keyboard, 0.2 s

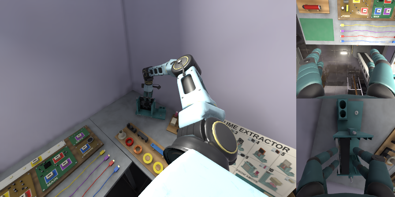R 3 512 617, -1 100 -1, -23 -1 -97, 34, tips 19 -25 131, 19 25 131, -19 25 131, -19 -25 131. L -508 288 -179, 0 100 0, 62 0 79, 112, tips 19 66 131, 19 -66 131, -19 -66 131, -19 66 131. Base. Head -52 40. Camera 672, 0 65 76, 100 0 0

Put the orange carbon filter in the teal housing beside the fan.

R> d4 r31 s3 x10 thumb 0 5 -1 index 0 -8 -2 middle 0 -8 -2 ring 0 8 -2
